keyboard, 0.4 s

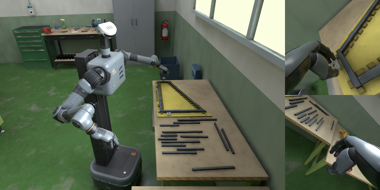R -199 732 714, 5 100 0, 99 -5 -14, 41, tips 17 18 124, 26 76 125, 6 76 125, -13 41 66. L 198 845 1795, 1 100 0, -100 1 4, 28, tips 16 -23 124, 25 -67 125, 6 -67 125, -13 -42 57. Base. Camera 909, -2 51 86, 100 4 0

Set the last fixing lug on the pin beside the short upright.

L> a1 f17 s1 x14
